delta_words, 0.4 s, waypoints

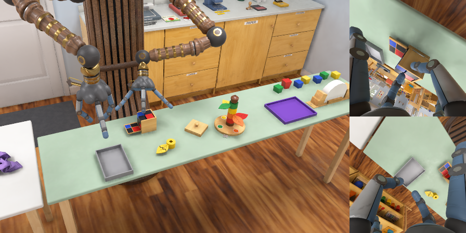R -291 813 1038, 0 100 0, 91 0 41, 38, tips 0 -29 178, 143 0 160, 0 29 179, -146 0 158. L -124 990 1338, 5 77 -64, -6 64 77, 28, tips 0 24 179, 140 0 163, 0 -24 179, -146 0 157. Base. Camera 1080, 3 61 79, 100 -4 0

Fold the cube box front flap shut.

R right 0 tipaway 0 close 1t500500500i504500496m500499500r500500500 L left 20 up 5 away 5 ccw 4 close 1t500499499i506500494m500500500r500500500 B500500500
